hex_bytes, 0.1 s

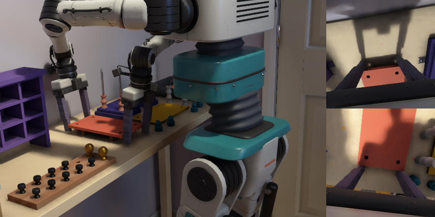R -104 491 1326, -13 99 8, 52 0 85, 94. L -317 489 1456, 13 99 -8, 52 0 85, 94. Base. Camera 510, -1 29 96, 100 4 0

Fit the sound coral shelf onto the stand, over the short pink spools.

8108047B680080080043D7F37FF7B38007FC7F044A800800800
